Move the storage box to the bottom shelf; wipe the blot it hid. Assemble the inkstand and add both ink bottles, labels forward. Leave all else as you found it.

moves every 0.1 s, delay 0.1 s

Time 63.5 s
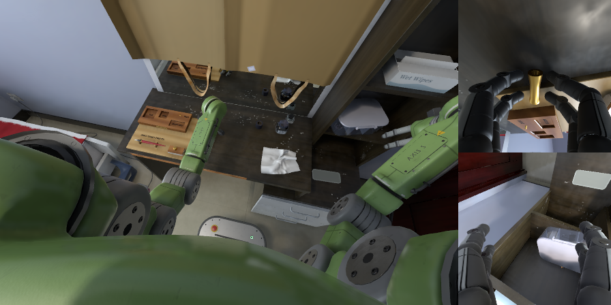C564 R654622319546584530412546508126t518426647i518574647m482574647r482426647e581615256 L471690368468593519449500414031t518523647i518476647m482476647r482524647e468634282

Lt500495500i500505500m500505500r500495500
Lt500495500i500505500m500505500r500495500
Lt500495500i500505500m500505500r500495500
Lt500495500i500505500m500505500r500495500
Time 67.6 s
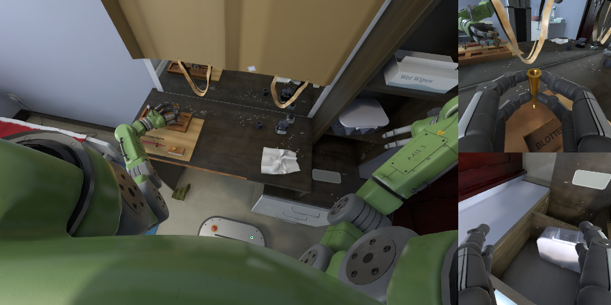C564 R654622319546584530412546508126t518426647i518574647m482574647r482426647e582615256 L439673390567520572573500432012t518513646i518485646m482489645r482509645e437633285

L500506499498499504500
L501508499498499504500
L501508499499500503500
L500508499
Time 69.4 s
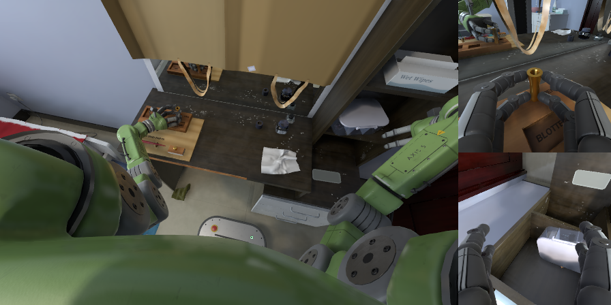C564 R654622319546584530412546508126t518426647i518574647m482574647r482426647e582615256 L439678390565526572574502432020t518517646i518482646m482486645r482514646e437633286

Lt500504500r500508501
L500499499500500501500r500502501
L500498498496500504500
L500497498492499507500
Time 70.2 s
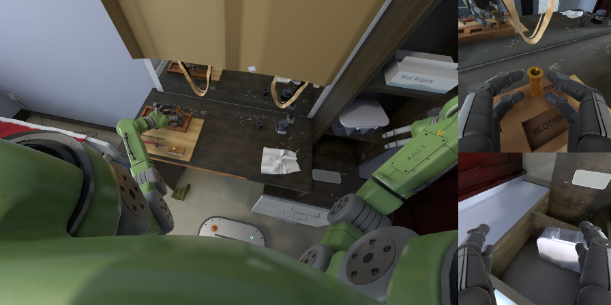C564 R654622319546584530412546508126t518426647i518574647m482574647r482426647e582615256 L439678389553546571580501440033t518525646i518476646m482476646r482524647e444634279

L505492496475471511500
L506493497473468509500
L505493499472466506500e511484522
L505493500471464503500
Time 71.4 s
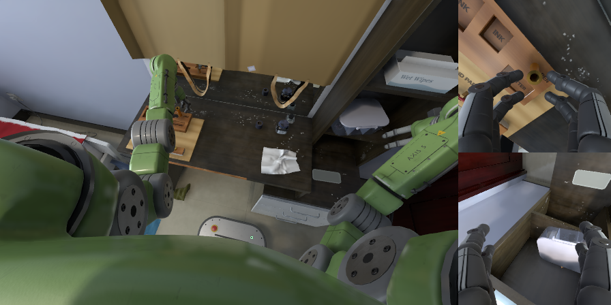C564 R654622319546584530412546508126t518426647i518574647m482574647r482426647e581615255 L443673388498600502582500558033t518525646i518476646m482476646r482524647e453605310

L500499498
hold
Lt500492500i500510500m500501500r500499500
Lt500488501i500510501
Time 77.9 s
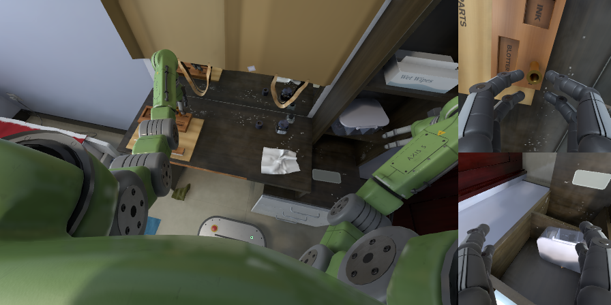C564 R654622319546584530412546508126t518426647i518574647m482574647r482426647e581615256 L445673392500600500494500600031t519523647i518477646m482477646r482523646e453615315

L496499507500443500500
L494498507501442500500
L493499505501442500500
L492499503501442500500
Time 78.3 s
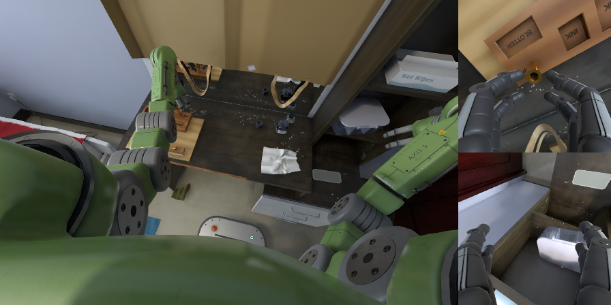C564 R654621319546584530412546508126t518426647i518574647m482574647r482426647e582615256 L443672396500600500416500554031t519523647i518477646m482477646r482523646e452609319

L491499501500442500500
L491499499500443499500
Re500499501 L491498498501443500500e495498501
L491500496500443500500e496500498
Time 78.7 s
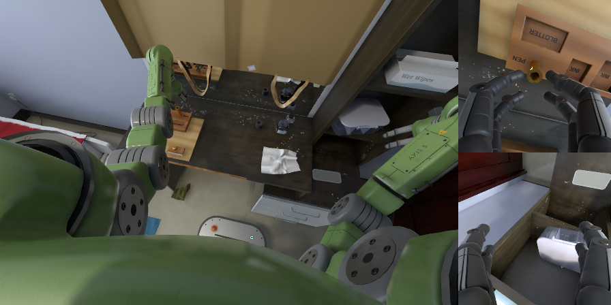C564 R654621319546584530412546508126t518426647i518574647m482574647r482426647e582615256 L439672396500600500402500482031t519523647i518477646m482477646r482523646e450606320

L492499494500443500500e497500497
L493499492500442500500e497502495
L495499491500442500500e498503494
L497500490500442500500
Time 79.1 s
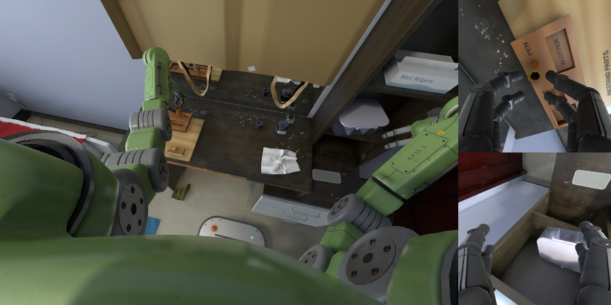C564 R654622319546584530412546508126t518426647i518574647m482574647r482426647e581615255 L436673394500600500448500415031t519523647i518477646m482477646r482523646e449608318

L499499490501442500500
L500500490501442500500
L502499490500443499500
L504499490500443499500
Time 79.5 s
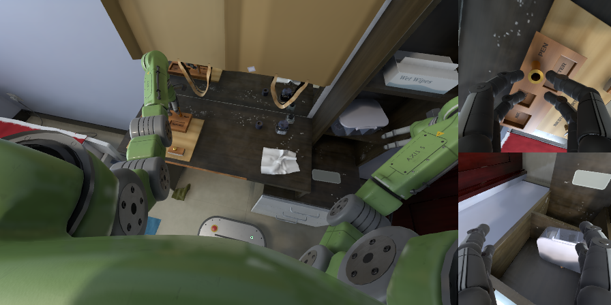C564 R654623319546584530412546508126t518426647i518574647m482574647r482426647e581615255 L436673391499600501530501405031t519523647i518477646m482477646r482523646e449610314

L506499492500442500500
L507500493500442500500
L508499495500442500500
L509499496500442500500
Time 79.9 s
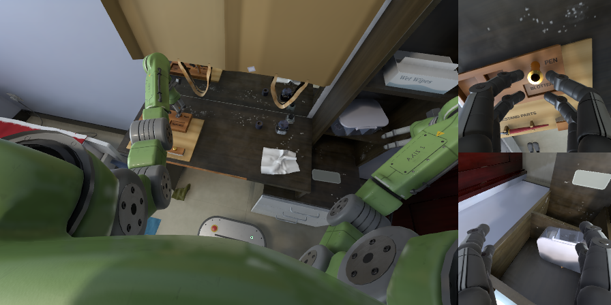C564 R654623319546584530412546508126t518426647i518574647m482574647r482426647e581615255 L439673388500600500591500460031t519523647i518477646m482477646r482523646e450610311

L509499499500442500500
L508500500500444500500
L507499502501451500500
L506499501501461500500
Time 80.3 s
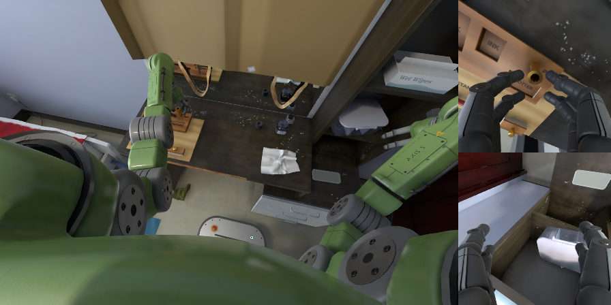C564 R654623319546584530412546508126t518426647i518574647m482574647r482426647e581615255 L442673388499600500592500540031t519523647i518477646m482477646r482523646e452606311

L503499500500477500500e501498503
hold
hold
hold
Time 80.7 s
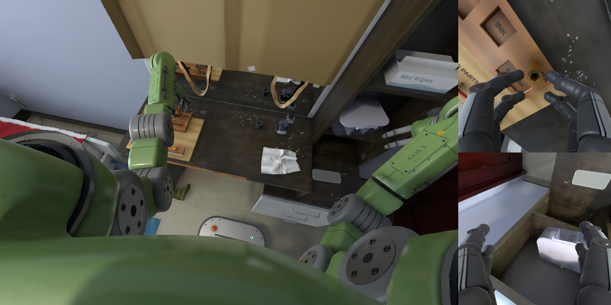C564 R654622319546584530412546508126t518426647i518574647m482574647r482426647e581615255 L443673388499600500577500564031t519523647i518477646m482477646r482523646e452604311

Lt500491500i500509500
Lt500490500i500510500
Li500509500
Lt500496500
Lt500494499i500506500
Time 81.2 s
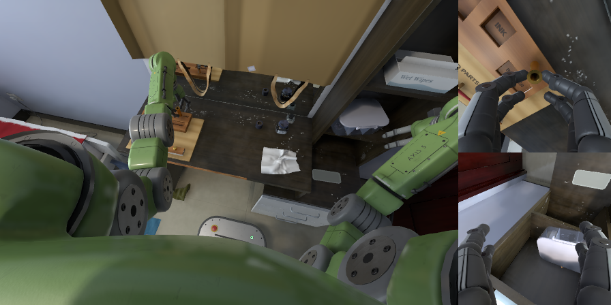C564 R654622319546584530412546508126t518426647i518574647m482574647r482426647e581615255 L443673388499600500577500564015t519515648i518484648m482477646r482523646e452604311

Lt500492498i500509499
Lt499490497i500512498
Lt499489495i500515495
Lt499488494i500517493
Lt500487493
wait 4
L498499498500515499500
L495499496500532499500
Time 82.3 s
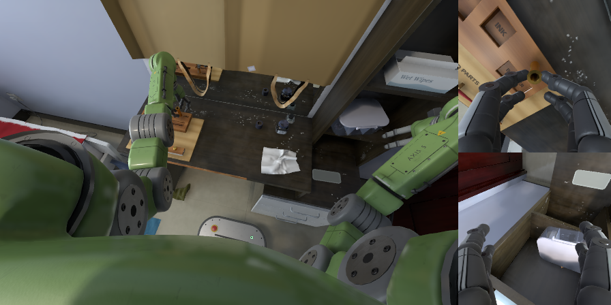C564 R654622319546584530412546508126t518426647i518574647m482574647r482426647e581615255 L443673388499600500577501564013t518514646i518485648m482477646r482523646e452604311

L493499496501545500500
L491499497501553500500
L490499499500557500500
L490499501500558500500
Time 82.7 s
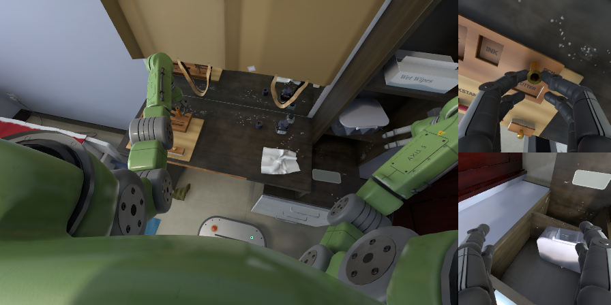C564 R654622319546584530412546508126t518426647i518574647m482574647r482426647e581615255 L440673387500600500600500498013t518514646i518485648m482477646r482523646e451607311

L491499503500558500500
L492499504500557500500
L493499506500557500500
L495499507500558500500
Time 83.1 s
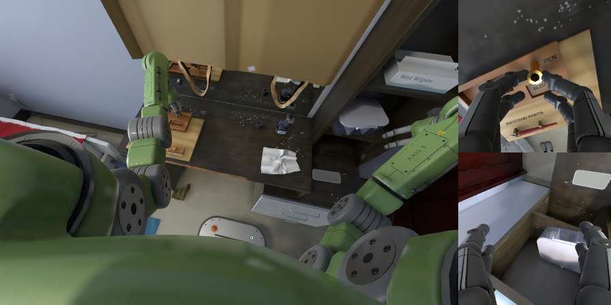C564 R654622319546584530412546508126t518426647i518574647m482574647r482426647e581615255 L437673389500600500572500431013t518515646i518485648m482477646r482523646e449608312

L497499508500558500500
L499499508501558500500
L500499508501557500500
L502499507500557501500
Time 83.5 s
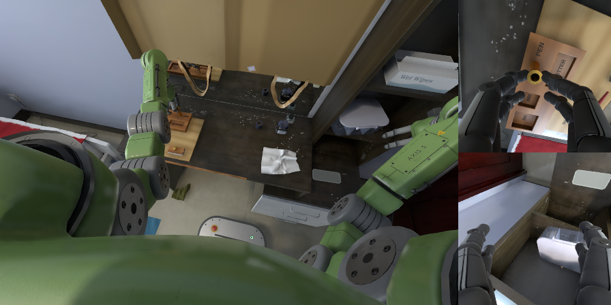C564 R654622319546584530412546508126t518426647i518574647m482574647r482426647e581615255 L436673392500600500495500400013t518515646i518485648m482477646r482523646e448607316

L504499507500558501500
L506499506500558500500
L507499504500558500500
L508499502500558500500
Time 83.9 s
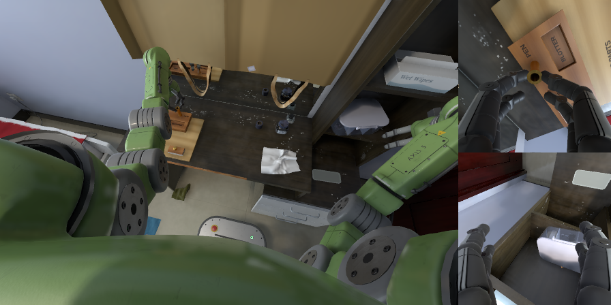C564 R654622319546584530412546508126t518426647i518574647m482574647r482426647e581615255 L438673396500600500416500446013t518514646i518485648m482477646r482523646e449606319

L509499501500558500500
L510499499500558500500
L509499497500558500500
L509499495500558501500
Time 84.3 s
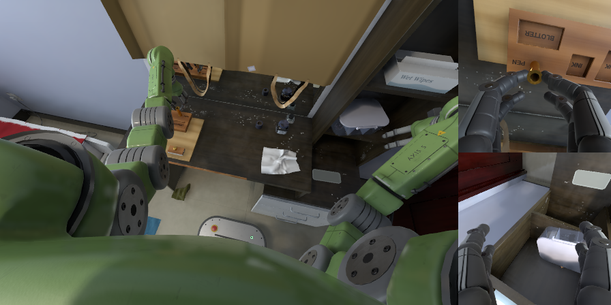C564 R654622319546584530412546508126t518426647i518574647m482574647r482426647e581615255 L441673397500600500402500517013t518514646i518485648m482477646r482523646e451607320

L508499493500557501500
L506499491500557500500
L505499490500558500500
L503499490500556500500
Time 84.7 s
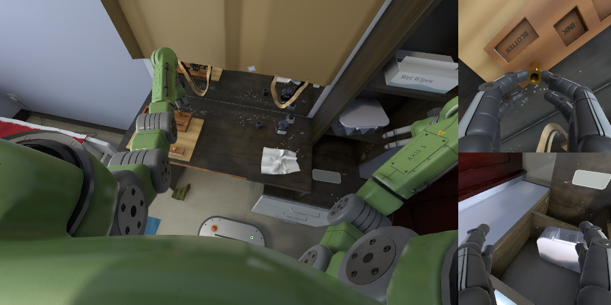C564 R654622319546584530412546508126t518426647i518574647m482574647r482426647e581615255 L444673394500600500448500585013t518514646i518485648m482477646r482523646e452611317

L501499491500549500500
L499499492500540500500
L499499495500523500500
L500499497500508500500
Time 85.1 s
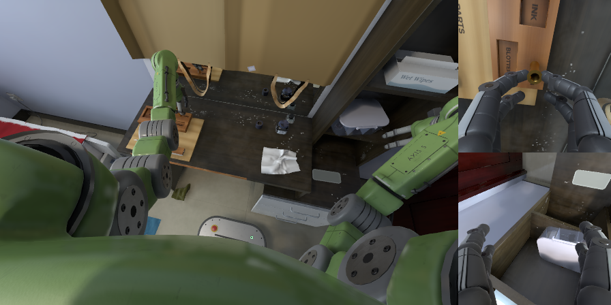C564 R654622319546584530412546508126t518426647i518574647m482574647r482426647e581615255 L445673391500600500517500598013t518514646i518485648m482477646r482523646e453615314

hold
L500499499
Lt500499500i500502499
Li500501500
Lt500501500i500499500m500499500r500501500
Lm500498500r500502500
L500499499500497500500t500501499i500499500m500497500r500503500
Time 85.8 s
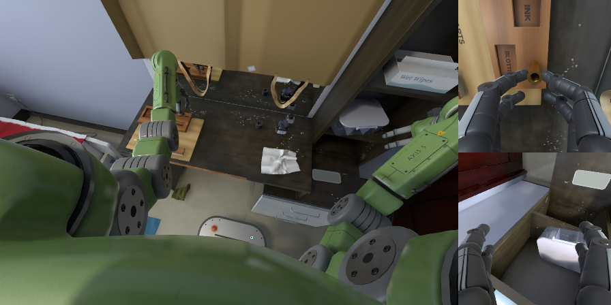C564 R654622319546584530412546508126t518426647i518574647m482574647r482426647e581615255 L445673391500600500524500597016t518516647i518484648m482477646r482523646e453615314

L500499501500485500500t500502500i500498500m500497500r500503500
L500499504500470500500t500504500i500497500m500497500r500503500
L500499506500456500500t500503500m500499500r500501500
L499499507501447500500t500504500i500494499m500501500r500499500
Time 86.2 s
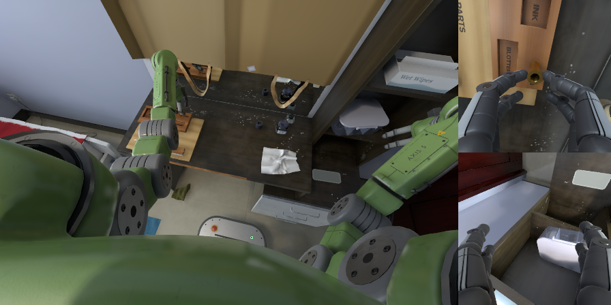C564 R654622319546584530412546508126t518426647i518574647m482574647r482426647e581615255 L445673392500600500502500600021t518518647i518482648m482474646r482527647e453614315

L496499507501443500500t500503500m500503500r500497500
L494499506500442500500i500497499m500504500r500496500
L493499505500442500500
L492499504501443500500m500501500
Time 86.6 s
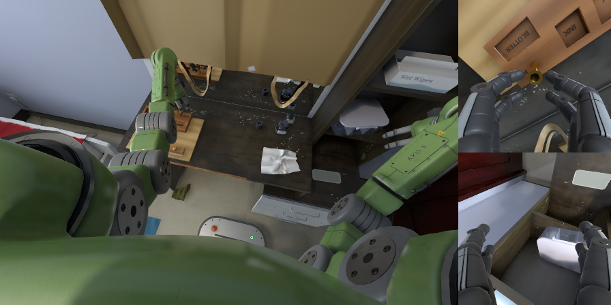C564 R654622319546584530412546508126t518426647i518574647m482574647r482426647e581615255 L444673395500600500429500570030t518522647i518477647m482476646r482525647e452609318

L491499502501443500500
L491499499500442499500
L491499497500442499500
L491499496500443500500
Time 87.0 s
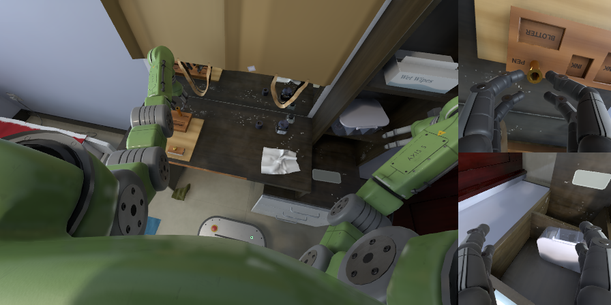C564 R654622319546584530412546508126t518426647i518574647m482574647r482426647e581615255 L440673397500600500400500493030t518523647i518477647m482477646r482523647e450605320

L492499494500442500500
L493499492500442500500
L495499491500443500500
L496499491500443500500
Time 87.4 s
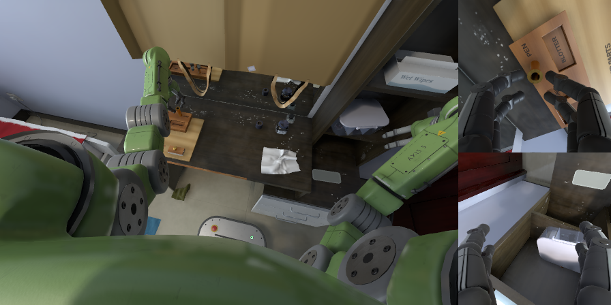C564 R654622319546584530412546508126t518426647i518574647m482574647r482426647e581615255 L437673395500600500440500420030t518523647i518477647m482477646r482523647e449603318

L498499490500442500500
L501499489500442500500
L503499490501442500500
L504499491500443500500
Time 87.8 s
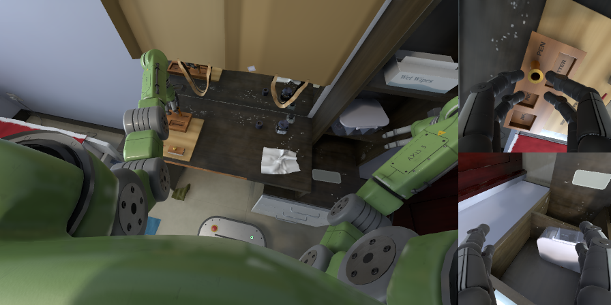C564 R654622319546584530412546508126t518426647i518574647m482574647r482426647e581615255 L436673391500600500520500402030t518523647i518477647m482477646r482523647e449602315

L505500491500443500500
L507500493500443500500
L508499495500442500500
L509498497500442500500
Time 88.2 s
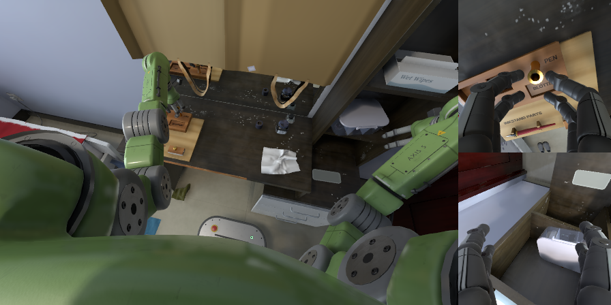C564 R654622319546584530412546508126t518426647i518574647m482574647r482426647e581615255 L438673388500600500587501450030t518523647i518477647m482477646r482523647e450600312

L509499498500442499500
L508500500501444500500
L507499501501451500500
L506499502500461500500
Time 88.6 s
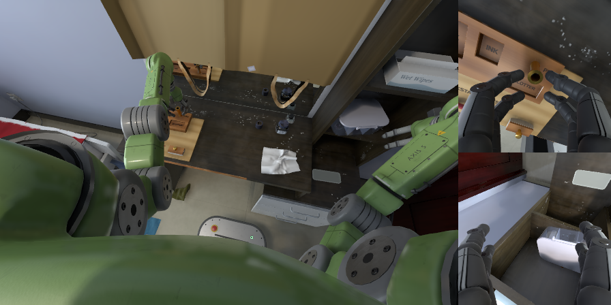C564 R654622319546584530412546508126t518426647i518574647m482574647r482426647e581615255 L442673388500600500595500532030t518523647i518477647m482477646r482523647e452596312

L503499501500477500500
hold
hold
hold
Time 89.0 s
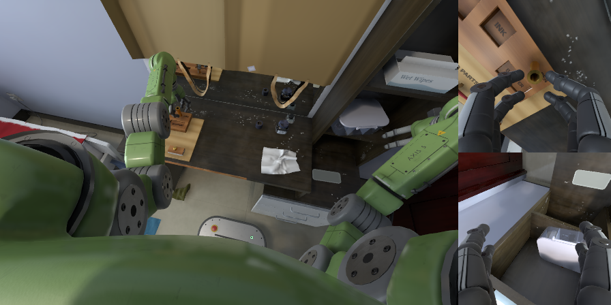C564 R654622319546584530412546508126t518426647i518574647m482574647r482426647e581615255 L443673388499600500577500564030t518523647i518477647m482477646r482523647e452595313

Lt500491500i500508500
Lt500490500i500510500
hold
Lt500495499
Lt501494499i500507499
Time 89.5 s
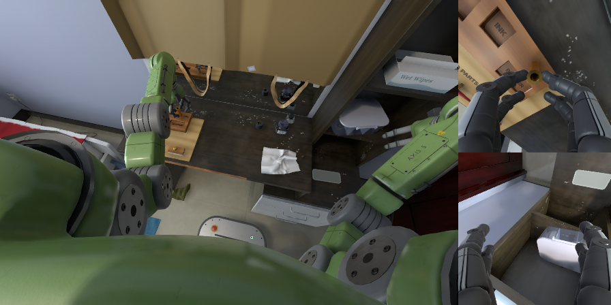C564 R654622319546584530412546508126t518426647i518574647m482574647r482426647e581615255 L443673388500600500577500564016t518516647i518483647m482477646r482523647e452595313

Lt501492497i500510497
Lt501490497i500513496
Lt500489495i500515494
Lt500488495i500517493
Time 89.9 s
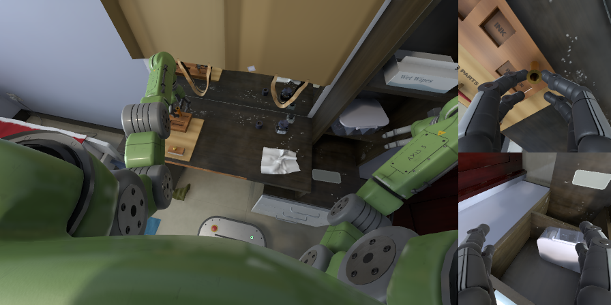C564 R654622319546584530412546508126t518426647i518574647m482574647r482426647e581615255 L443673388499600500577500564014t519514647i518484648m482477646r482523647e452595313

Lt499486494i500518493
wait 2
L497499498500515500500
L495499497500531500500
L493499496500545500500
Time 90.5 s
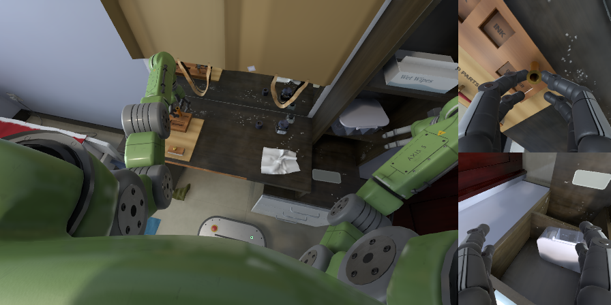C564 R654622319546584530412546508126t518426647i518574647m482574647r482426647e581615255 L443673388499600500582500557013t518514647i518485647m482477646r482523647e452595312

L491499497500553500500
L490499499500557500500
L490499501500558500500
L491499503500557500500
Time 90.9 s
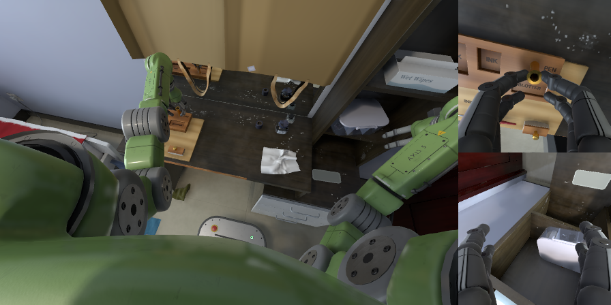C564 R654622319546584530412546508126t518426647i518574647m482574647r482426647e581615255 L440673388500600500599500487013t518514647i518485647m482477646r482523647e451598311

L492499504500557500500
L493499506500558500500
L495499507500558500500
L496499508500558500500
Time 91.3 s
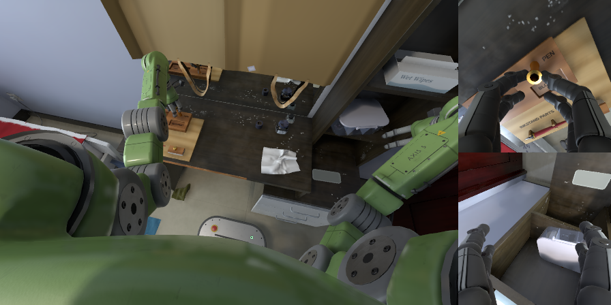C564 R654622319546584530412546508126t518426647i518574647m482574647r482426647e581615255 L437673390500600500556500417013t518514647i518485647m482477646r482523647e449600314

L498499508500557500500
L500499508501557500500
L503499508501558500500
L505499507500558501500
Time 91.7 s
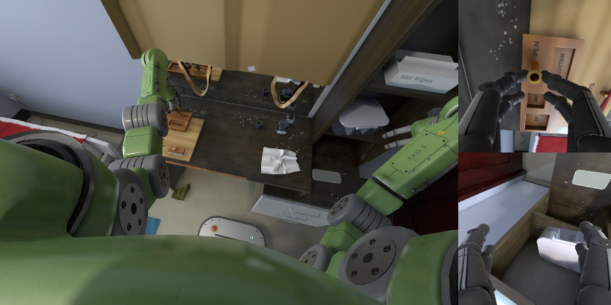C564 R654622319546584530412546508126t518426647i518574647m482574647r482426647e581615255 L436673393500600500475500403013t518514647i518485647m482477646r482523647e448601317

L506499506500558501500
L508499504500558500500
L509499503500557500500
L509499501500557500500
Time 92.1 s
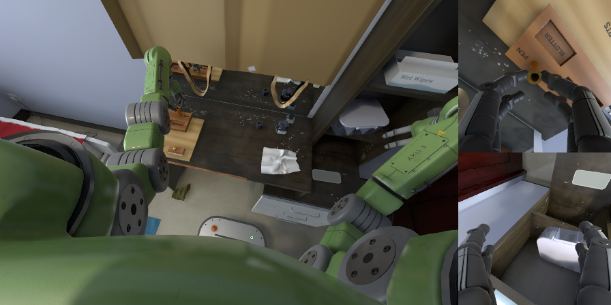C564 R654622319546584530412546508126t518426647i518574647m482574647r482426647e581615255 L439673396500600500406500465013t518514647i518485647m482477646r482523647e450602320

L510499498500558500500
L509499496500558500500
L509499495500557500500
L507499493500557500500
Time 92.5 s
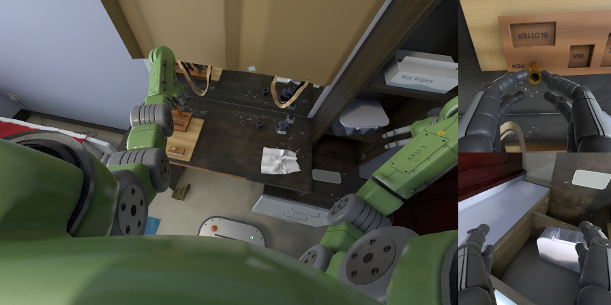C564 R654622319546584530412546508126t518426647i518574647m482574647r482426647e581615255 L443673396500600500412500547013t518514647i518485648m482477646r482523647e452605319

L506499491500558500500
L505499490500558500500
L503499490500556500500
L501499491500549500500
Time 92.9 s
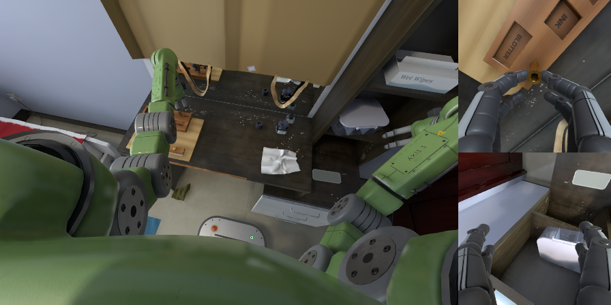C564 R654622319546584530412546508126t518426647i518574647m482574647r482426647e581615255 L445673393500600500477500597013t518514647i518485648m482477646r482523647e453611315

L500499492500539500500
L499499495500523500500
hold
hold
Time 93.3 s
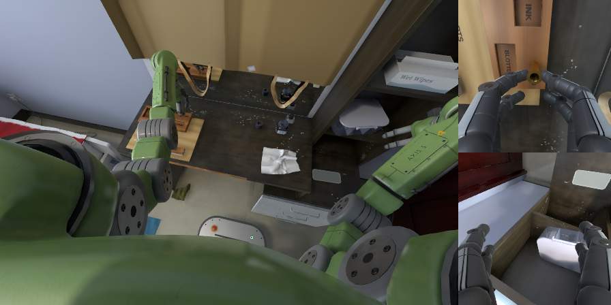C564 R654622319546584530412546508126t518426647i518574647m482574647r482426647e581615255 L445673391500600500523500597013t518514647i518485648m482477646r482523647e453613314

hold
Lt500499500i500501500
Lt501500500i500501500
Lt500501500i500499500m500499500r500501500
L500499499500498500500t500501499i500499499m500498500r500502500
L500499501500485500500t500502499i500498499m500497500r500503500
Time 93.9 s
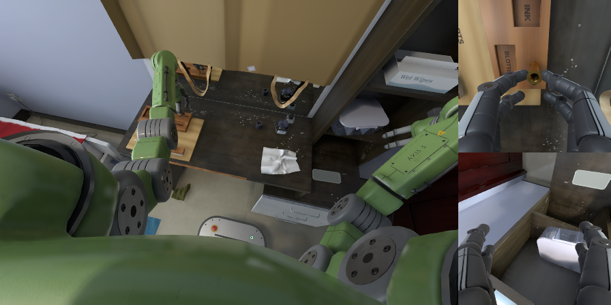C564 R654622319546584530412546508126t518426647i518574647m482574647r482426647e581615255 L445673391500600500524500597017t519516648i518483648m482477646r482523647e453613314

L500499504500469500500t500502500i500497500m500496500r500504500
L500499506500455500500t500508500i500493500m500496500r500504500
L499499508500446500500t500506500m500498500r500502500
L496499507500443500500i500496499m500501500r500499500
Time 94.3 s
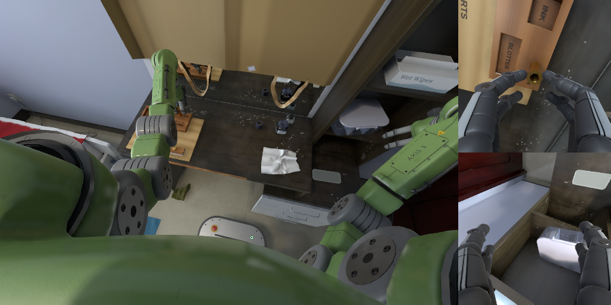C564 R654622319546584530412546508126t518426647i518574647m482574647r482426647e581615255 L445673393500600500474500596027t518521647i518479648m482472647r482527647e453608317

L494499506501442500500i500499499m500503500r500497500
L493499505501441500500m500504500r500496500
L492499503500441500500t500499500m500504500r500496500
L491498502500442500500
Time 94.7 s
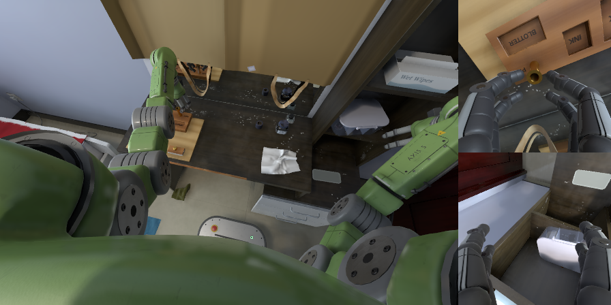C564 R654622319546584530412546508126t518426647i518574647m482574647r482426647e581615255 L442673396500600500410500543031t518524647i518477647m482475647r482525647e451603320

L490499499500442500500r500499500
L490499497501442500500
L491499495501442500500e496498498
L493499494500441500500e497499499
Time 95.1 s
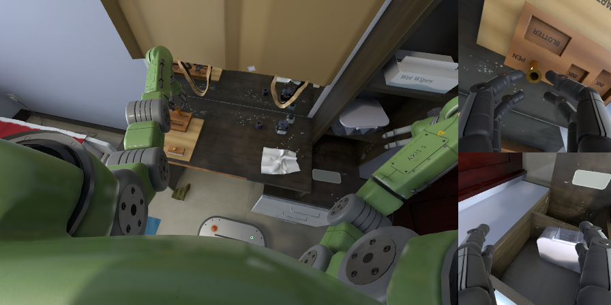C564 R654622319546584530412546508126t518426647i518574647m482574647r482426647e581615255 L439673396500600500405500470030t518523647i518477647m482477646r482523647e450600320

L494499493500441500500
L495499491500442500500e498503494
Re501501501 L497499490500443499500e499505492
L498499491500450499500
